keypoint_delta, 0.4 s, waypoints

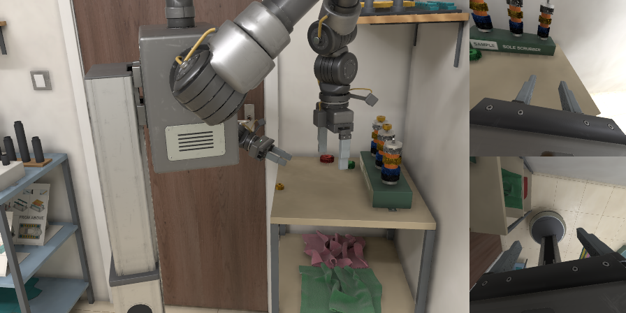R 218 372 975, 0 100 0, 20 0 -98, 110. L 155 553 1426, 84 35 -41, -43 0 -90, 46. Base. Camera 670, -1 35 94, 100 4 0

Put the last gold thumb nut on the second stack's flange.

R501500500 L456599538497419475508420469
